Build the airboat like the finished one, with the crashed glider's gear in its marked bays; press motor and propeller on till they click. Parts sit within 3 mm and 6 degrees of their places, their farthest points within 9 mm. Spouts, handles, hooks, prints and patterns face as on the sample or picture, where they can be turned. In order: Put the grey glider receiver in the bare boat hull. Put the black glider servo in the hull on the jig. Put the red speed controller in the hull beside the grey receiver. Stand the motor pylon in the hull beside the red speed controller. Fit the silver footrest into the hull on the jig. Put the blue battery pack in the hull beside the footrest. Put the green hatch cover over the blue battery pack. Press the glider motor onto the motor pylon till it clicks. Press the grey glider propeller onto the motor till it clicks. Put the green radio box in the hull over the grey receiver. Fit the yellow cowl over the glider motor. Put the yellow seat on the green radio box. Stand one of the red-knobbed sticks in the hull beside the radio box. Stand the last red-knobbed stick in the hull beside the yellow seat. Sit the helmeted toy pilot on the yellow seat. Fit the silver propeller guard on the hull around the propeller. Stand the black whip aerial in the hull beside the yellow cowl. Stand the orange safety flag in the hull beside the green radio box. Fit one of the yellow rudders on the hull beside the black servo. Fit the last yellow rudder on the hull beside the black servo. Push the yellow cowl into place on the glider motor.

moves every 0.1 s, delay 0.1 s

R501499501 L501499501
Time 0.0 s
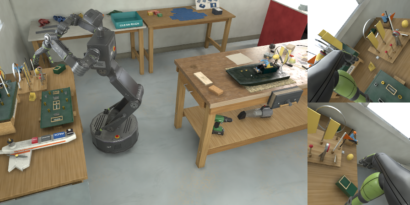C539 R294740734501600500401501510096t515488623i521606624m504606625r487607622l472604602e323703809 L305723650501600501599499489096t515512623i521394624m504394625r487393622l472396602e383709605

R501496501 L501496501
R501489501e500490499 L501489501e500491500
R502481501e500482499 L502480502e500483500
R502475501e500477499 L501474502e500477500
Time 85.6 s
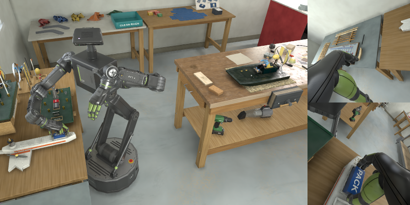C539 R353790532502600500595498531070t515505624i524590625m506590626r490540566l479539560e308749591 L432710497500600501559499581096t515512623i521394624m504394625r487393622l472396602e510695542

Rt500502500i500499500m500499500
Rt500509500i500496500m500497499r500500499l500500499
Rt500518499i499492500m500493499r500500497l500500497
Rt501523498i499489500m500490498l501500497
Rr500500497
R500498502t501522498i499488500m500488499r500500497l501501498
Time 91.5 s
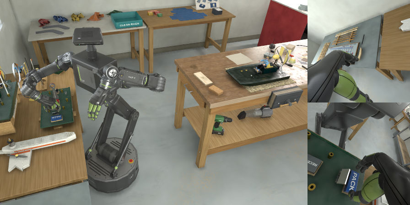C539 R330774577500600500599500516054t515513624i524582626m506581625r490540565l479539559e284747635 L432710497500600501559499581096t515512623i521394624m504394625r487393622l472396602e510696541

R469471525500521500500i500488500m500489500
R468472525500522499500t500503500
R469474525500521499500t500503500
R472476523500518500500t500506499i500496499m500496499r500500499l501500499
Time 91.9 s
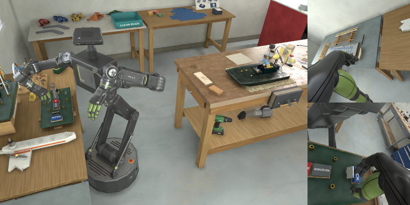C539 R316762587501600500599499484031t515523625i524569626m506569625r490540566l478539560e280738654 L432710497500600501559499581096t515512623i521394624m504394625r487393622l472396602e510696541

R476479519500515501500t500501500i500500499m500499500r499500500
R481483514500511500500t500501500i500501500
R488487510500507500500t500499500
R494493505m500501500
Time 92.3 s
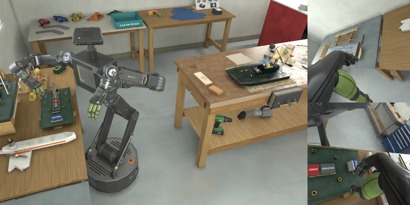C539 R307754594501600500594499465027t515525624i524568625m506567625r490540566l479539559e281730669 L432709497500600501559499581096t515512623i521394624m504394625r487393622l472396602e510696541

hold
Rr501500500
hold
hold
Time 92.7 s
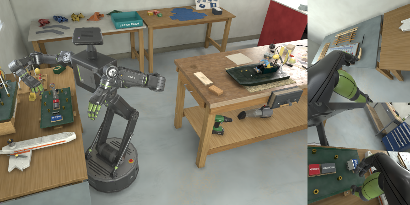C539 R306753594501600500593499464028t515526624i524569626m506568625r490540566l479539559e281728671 L432710497500600501559499581096t515512623i521394624m504394625r487393622l472396602e510696541

hold
hold
R501500501
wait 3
B498497500
B494492500
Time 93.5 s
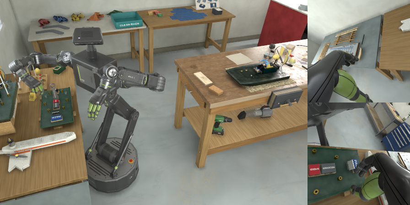C539 R306753594501600500593499464028t515526624i524569626m506568625r491540566l479539559e281728671 L432710497500600501559499581096t515512623i521394624m504394625r487393622l472396602e510696541

B488484500
R499499504 B482475501
B477467501
B472461501
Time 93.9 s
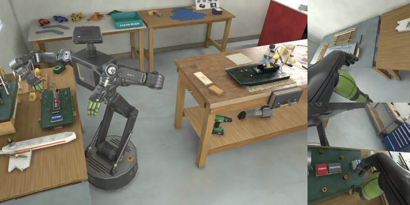C539 R303753603501600500593499464028t515526624i524569626m506568625r491540566l479539559e279728678 L430710506500600502559499581096t515512623i521394624m504394625r487393622l472396602e508696549

B468456501
B465452501
B463448501
B461445501
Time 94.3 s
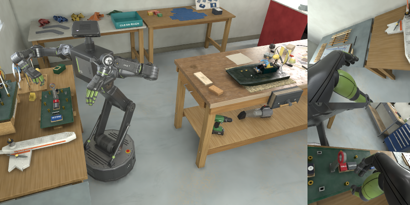C539 R296753626501600500593499464028t515526624i524569626m506568625r491540566l479539559e272728699 L422710530500600501559499581096t515512623i521394624m504394625r487393622l472396602e501696571

B460444501
B459444501
B460444501
B461445501
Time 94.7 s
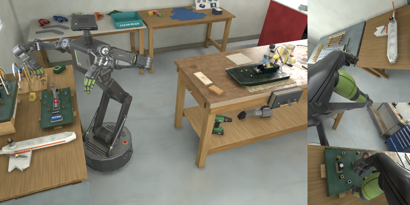C539 R286753654501600500593499464028t515526624i524569626m506568625r491540566l479539559e262728726 L413710558500600501559499581096t515512623i521394624m504394625r487393622l472396602e492696599

B463449501
B466454501
B470459501
B475464501
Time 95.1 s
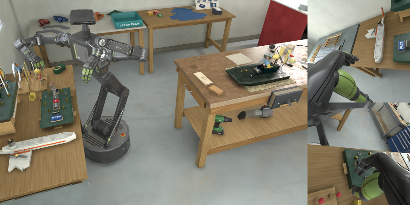C539 R278753679501600499593499465028t515526624i524569626m506568625r491540566l479539559e254729752 L405709584500600501558499581096t515512623i521394624m504394625r487393622l472396602e484696625

B479471501
B485478501
B490486500
hold
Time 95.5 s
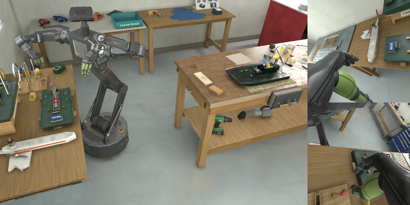C539 R273753692501600499594499465028t515526624i524569626m506568625r491540566l479539559e248729766 L401709597500600501558500581096t515512623i521394624m504394625r487393622l472396602e479696640

hold
hold
hold
hold
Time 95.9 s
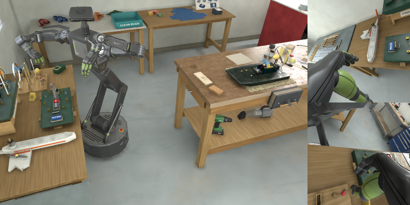C539 R274753692501600500594499465028t515526624i524569626m506568625r491540566l479539559e248729768 L401710596500600501558499581096t515512623i521394624m504394625r487393622l472396602e478696642

hold
hold
hold
hold
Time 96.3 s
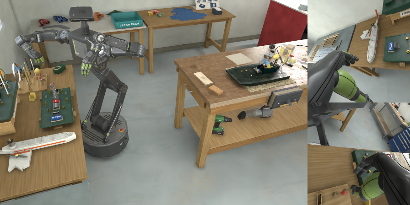C539 R273753693501600500594499465028t515526624i524569626m506568625r491540566l479539559e248729768 L401709597500600501558499581096t515512623i521394624m504394625r487393622l472396602e478696642

hold
R490496501500501500500
R478492503500503500500
R464487503500508500500
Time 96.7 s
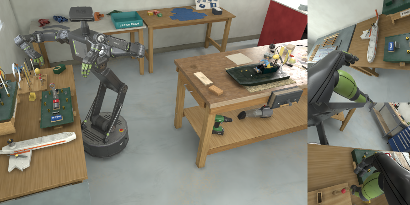C539 R269752693501600500593499463028t515526624i524569626m506568625r491540566l479539559e248728768 L401710597500600501558499581096t515512623i521394624m504394625r487393622l472396602e478696642

R454483503500514500500
R446481502500518500500
R442482500500520500500
R441485499500522500500
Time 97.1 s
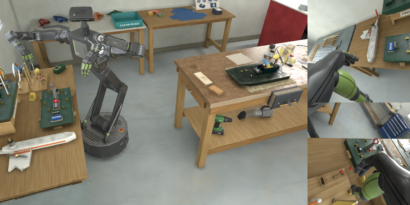C539 R250746693502600500583498445028t515526624i524569626m506568625r491540566l479539559e248726769 L401710597500600501558499581096t515512623i521394624m504394625r487393622l472396602e478696642

R440490499500523501500
R439496499500524501500
R439504499500524501500
R441514499500524501500
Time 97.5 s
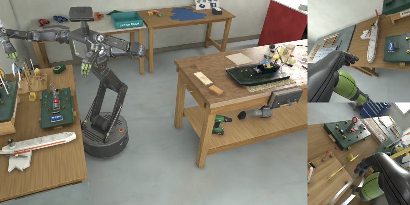C539 R224743692502600499560498420028t515525624i524569626m506568625r491540566l479539559e246725764 L401710597500600501558499581096t515512623i521394624m504394625r487393622l472396602e478696642

R445523498501524501500
R451533498500524501500e499505492
R458542498500523501500e500507496
R467550499500522501500
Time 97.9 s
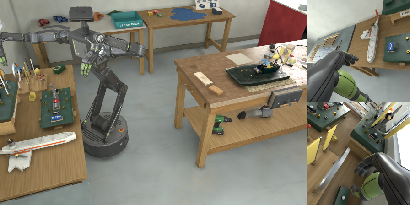C539 R201754691502600499528498404028t515525624i524569626m506568625r491540566l479539559e245727759 L400710597500600501558499581096t515512623i521394624m504394625r487393622l472396602e478696642

R475553499500520501500
R483552500500518501500
R489548499500515501500
R495539499500511501500
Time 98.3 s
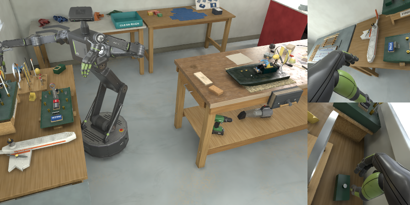C539 R191776691502600499500499400028t515525624i524569626m506568625r491540566l479539559e246733759 L400709597500600501558499581096t515512623i521394624m504394625r487393622l472396602e478696642

R499529499500507501500
R501515499500504501500
hold
hold
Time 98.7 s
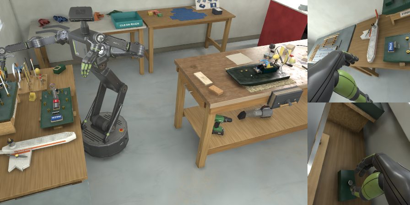C539 R190787690502600499491499400028t515525624i524569626m506568625r491540566l479539559e248737760 L400709597500600501558499581096t515512623i521394624m504394625r487393622l472396602e478696642

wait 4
R501498500
hold
hold
hold
R501505501
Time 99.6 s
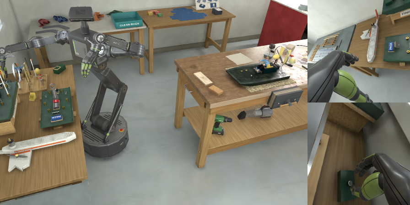C539 R190787690502600499491499400028t515525624i524569626m506568625r491540566l479539559e248737760 L400710597500600501558499581096t515512623i521394624m504394625r487393622l472396602e478696642

R501511501
R502515501
R501515502t500504500i500495500m500495500
R501513501
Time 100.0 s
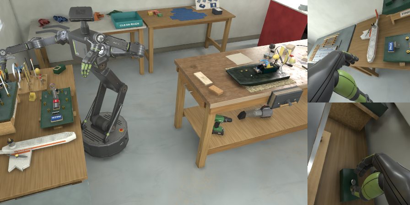C539 R190792690502600499491499400028t515526624i524569626m506568625r491540566l479539559e248739760 L400710597500600501558499581096t515512623i521394624m504394625r487393622l472396602e478696642

R501509500500500501500t500504500i500494500m500495500
R501504500t500504500i500494500m500495500
Ri500494500m500495500
Rt500503500i500494500m500495500
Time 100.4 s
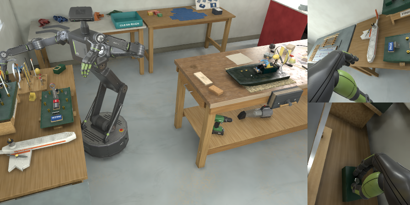C539 R190796690501600499491499400015t515531624i524561626m506561625r491540566l479539559e249741759 L400710597500600501558499581096t515512623i521394624m504394625r487393622l472396602e478696642

Rt500504500i500494500m500495500
Ri500494500m500495500
Rt499499500i500494499m500494499
R501499501t500506498i499496498m500497498
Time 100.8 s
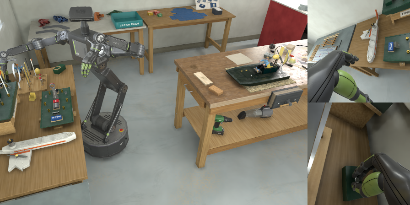C539 R190796690501600499491499400007t515533625i524555626m506556626r491540566l479539559e249741759 L400710597500600501558499581096t515512623i521394624m504394625r487393622l472396602e478696642

Rt501515495i498495497m500495497r500500497l500500498
Rt502523492i498494497m499493496
Rt502520493i498493497m499492496r500500497l501500497
R501492501i498491496m499491495r500500497
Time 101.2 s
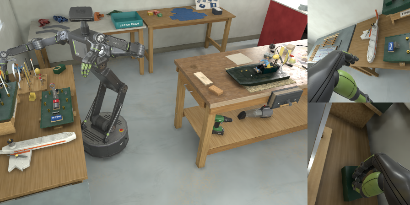C539 R190796690501600499491499400004t515535624i524554625m506555625r491540563l479539557e249741760 L400710597500600501558499581096t515512623i521394624m504394625r487393622l472396602e478696642

R501481500l501501497
R502467499r499500497e497485506
R504453498t502515495i498493498m500492496r499500497l500500498
R507443498t502512496i499495498m500493497l500500498
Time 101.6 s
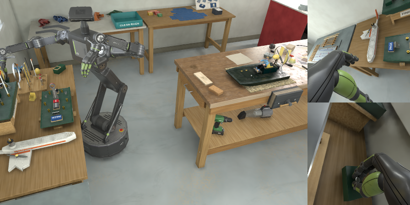C539 R190786690501600499491499400003t515536624i524553625m505555625r490540560l479540554e248738761 L400709597500600501558499581096t515512623i521394624m504394625r487393622l472396602e478696642

R511438497r500501498l500500498
R515437497500497499500r500501498l500501498
R518437499500492499500t501512496i498494498
R523439502500488500500t501513496r500501499l500501499
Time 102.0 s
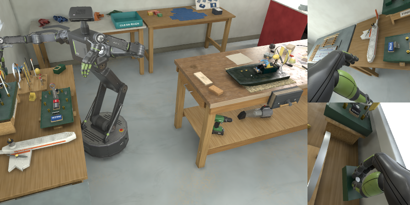C539 R195760689501600499494499400004t516536624i524553625m505556625r490540557l479540552e247730763 L400710597500600501558499581096t515512623i521394624m504394625r487393622l472396602e478696642

R528441505500486500500t501515495i498492497m500492496l500501499
R534445508500484499500t501517494i498491497m500491495r500502499
R539448510500483499500t502518493m500490495e499484502
R543452513500483500500m500489495
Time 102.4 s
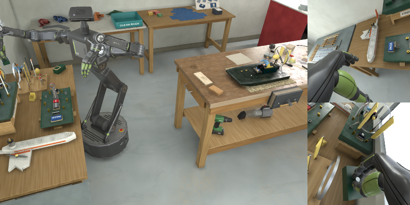C539 R207736691501600499516499401003t515536624i524552625m505556625r490542556l478541551e245723762 L400710597500600501558499581096t515512623i521394624m504394625r487393622l472396602e478696642

R548457514500483499500
R550462513500484499500
R550465512500485499500
R545471509500488499500
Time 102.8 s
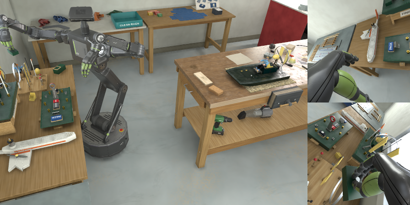C539 R227718697500600499539499408002t516537623i524552625m506556626r490542556l478541551e246718765 L401710597500600501558499581096t515512623i521394624m504394625r487393622l472396602e478696642

R536478506500493499500
R523487503500497499500
R510494502
hold
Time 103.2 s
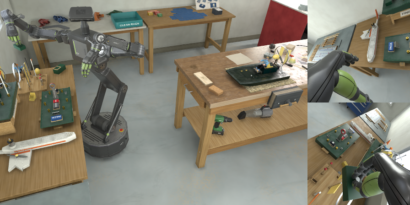C539 R240710699501600500547499412002t516537623i524552625m506556626r490542556l478541551e246716765 L401710597500600501558499581096t515512623i521394624m504394625r487393622l472396602e478696642

hold
hold
hold
hold
Rt501517494i497491496m500488494
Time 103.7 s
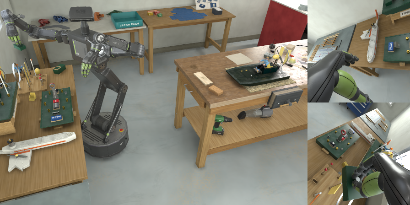C539 R240710699501600500547499412002t516537623i524552625m506556626r490542556l478541551e246716765 L400710597500600501558499581096t515512623i521394624m504394625r487393622l472396602e478696642

hold
hold
Rt501515495i498493497m499490495 B501502499
Rt501512496i498495498m499492496 B504507498
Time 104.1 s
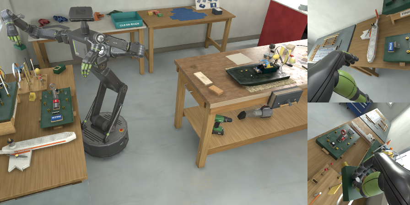C539 R240710699501600500547499412003t515536624i524552625m507556626r490542556l478541551e246716765 L401710597500600501558499581096t515512623i521394624m504394625r487393622l472396602e478696642

Rm499491495 B508514496
R502499497 B513522494
B517529492
B521536490
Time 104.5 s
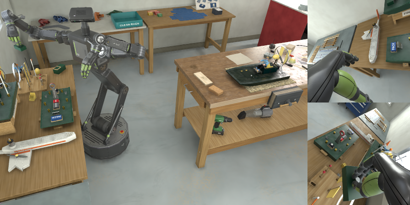C539 R243711695501600499546499411003t515536624i524552625m506556625r490542556l478541551e249716761 L402709591500600501559500581096t515512623i521394624m504394625r487393622l472396602e480696635

B524542488
B528547486
B530551485
B533555484
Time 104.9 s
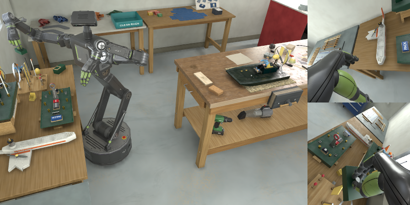C539 R252710677501600499542499409003t515536624i524552625m506556625r490542556l478541551e261716742 L406709566500600501563499578096t515512623i521394624m504394625r487393622l472396602e486696606

B534558483
B536560483
B536561483
B537561482
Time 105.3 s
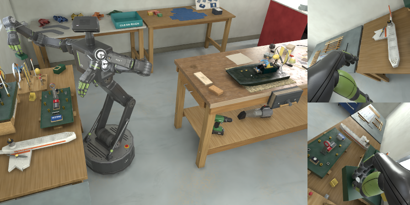C539 R260711658501600499538499407003t515536624i524552625m506556625r490542556l478541551e271716726 L410709541500600501566499575096t515512623i521394624m504394625r487393622l472396602e490696582

B536560482
B535559483
B533556484
B531553485
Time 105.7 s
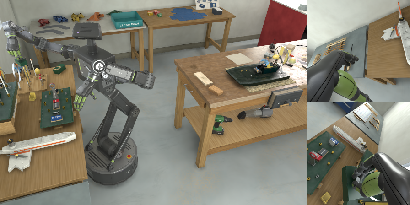C539 R269711636501600500533499406003t515536624i524552625m506556625r490542556l478541551e283716704 L412710511500600501570499572096t515512623i521394624m504394625r487393622l472396602e495696548

B528548486
B526543487
B522537489
B518531491
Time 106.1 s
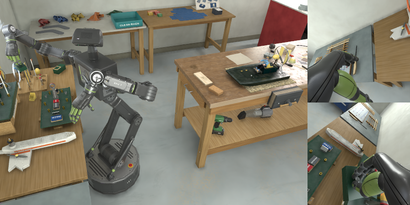C539 R276710617501600500529499404003t515536624i524552625m506556625r490542556l478541551e294716682 L413710486500600501573499568096t515512623i521394624m504394625r487393622l472396602e497696515

B514524493
B510517495
B505509498
hold
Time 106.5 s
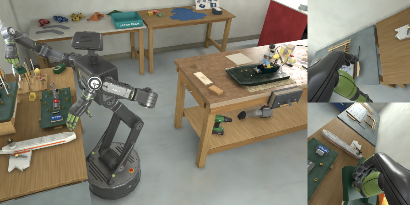C539 R278710611501600500527499404003t515536624i524552625m506556625r490542556l478541551e297716676 L413710477500600501574499567096t515512623i521394624m504394625r487393622l472396602e498696506

hold
hold
hold
hold
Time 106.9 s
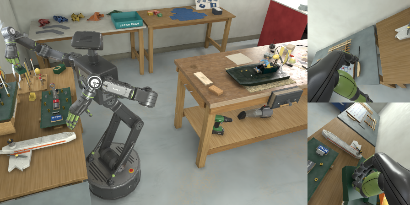C539 R277711612501600499527499404003t515536624i524552625m506556625r490542556l478541551e297716675 L413709478500600501574499567096t515512623i521394624m504394625r487393622l472396602e498696505

hold
hold
hold
Rm499490495
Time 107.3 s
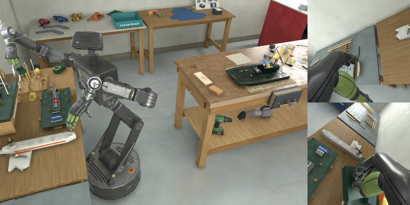C539 R278711611501600499527499404003t515536624i524552625m506556625r490542556l478541551e297716675 L413710477500600501574499567096t515512623i521394624m504394625r487393622l472396602e498696505

hold
R504496503
R510489506
R522484506e505493508
